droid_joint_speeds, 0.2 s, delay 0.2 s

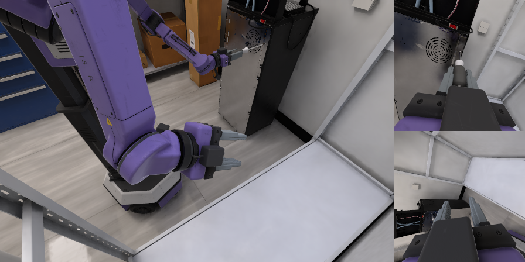R joints 145 25 -45 123 -100 76 57, 440 -444 981, 81 31 -50, -21 -64 -74, 47. L joints 22 28 121 82 -85 88 -92, 601 243 837, 89 46 -1, 46 -88 11, 29. Torso joints 785. Base. Camera 354 -671 1312, 2 65 -76, 100 -6 -3

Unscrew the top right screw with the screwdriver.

[-0.01, 0.00, 0.01, 0.00, 0.01, 0.00, 0.00, 0.50, 0.01, -0.03, 0.02, -0.06, 0.01, -0.04, -0.30, 0.79, 0.001, 0.000, 0.000, 0.00]
